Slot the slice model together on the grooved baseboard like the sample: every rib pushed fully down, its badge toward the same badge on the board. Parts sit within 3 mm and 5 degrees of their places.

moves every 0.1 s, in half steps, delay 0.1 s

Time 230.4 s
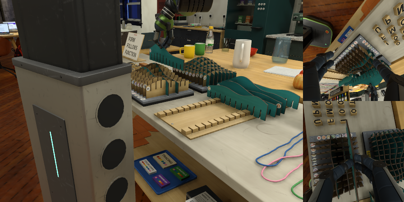C521 R513542539497591540588484545000t500493644i512508646m488508646e532490438 L438543532543590503535480592094t500556646i512445647m488445646e447519441

hold
Rt500523487i500477487
R499500496
R499504496499502498500
R499512496
R502520496
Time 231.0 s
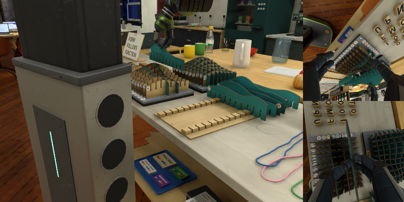C521 R513542539497592540588483544000t500493644i512507646m488508646e531490438 L438543532543590503535480592094t500556646i512445647m488445646e447519441

R502528496
R502536496
R500540497
R499542496
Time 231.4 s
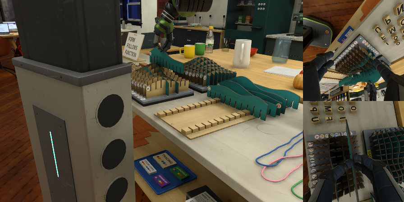C521 R513546539497592540588483544000t500493644i512507646m488508646e531490438 L438543532543590503535480592094t500556646i512445647m488445646e447519441

R499542496
R499542496
R500538497
R500528497
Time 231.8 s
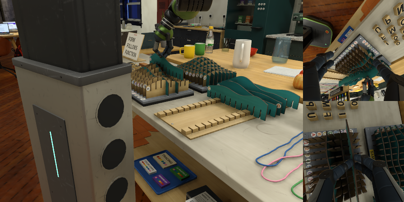C521 R513554539497592540588483544000t500493644i512507646m488508646e531489439 L438543532543590503535480592094t500556646i512445647m488445646e447519441

R502516496
hold
hold
R499500496
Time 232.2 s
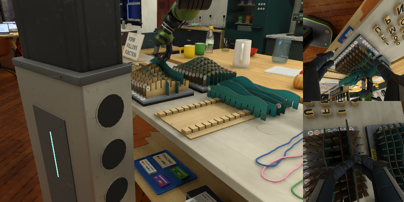C521 R513558539497592540588483544000t500493644i512507646m488508646e531489439 L438543532543590503535480592094t500556646i512445647m488445646e447519441

hold
hold
R500504497
R500512497
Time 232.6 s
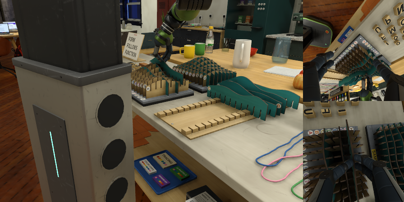C521 R513558539497592540588483544000t500493644i512507646m488508646e531489439 L438543532543590503535480592094t500556646i512445647m488445646e447519441

R502520496
R502522496t500517491i500483491m500483491
Rt500506497i500494497m500494497
R500506497t500499500i500501500m500501500
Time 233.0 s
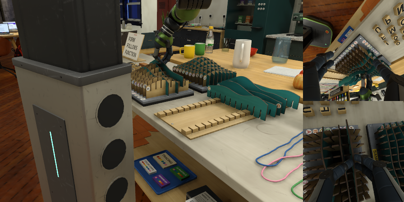C521 R513561539497592540588483544000t500493644i512508646m488508646e531488440 L438543532543590503535480592094t500556646i512445647m488445646e447519441

Rt500498500i500502500m500502500
Rt500497500i500503500m500503500
Rt500497500i500503500m500504500
Ri500503500m500503500
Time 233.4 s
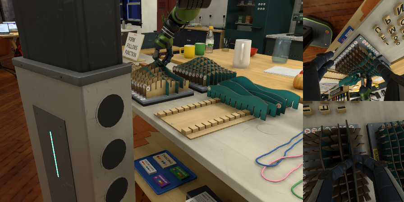C521 R513562539497592540588483544003t500490645i512510646m488510646e531487440 L438543532543590503535480592094t500556646i512445647m488445646e447519441

Rt500497500
Ri500502500m500501500
Rm500501500
Rt500499501
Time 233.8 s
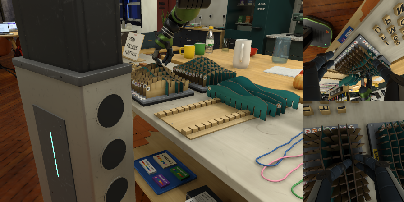C521 R513562539497592540588483544009t500487645i512513646m488513646e531487440 L438543532543590503535480592094t500556646i512445647m488445646e447519441

Rt500499501
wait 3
R508498501
R514498504
R519498507
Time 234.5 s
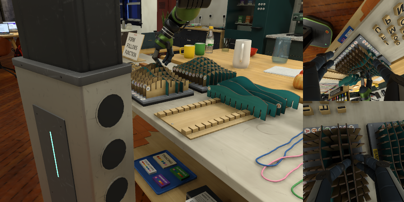C521 R513562540497592540588483544012t500485646i512514647m488514647e531487441 L438543532543590503535480592094t500556646i512445647m488445646e447519441

R518500506
R512502505
R506506501
hold
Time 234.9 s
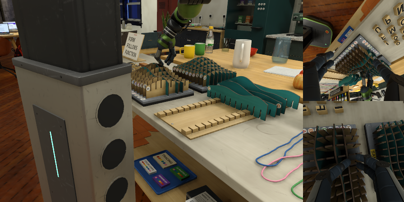C521 R516562541497592540588484544012t500484646i512514647m488514647e533484443 L438543532543590503535480592094t500556646i512445647m488445646e447519441

R502502496
R503492497
R503478497
R503452495500498500500t500501499
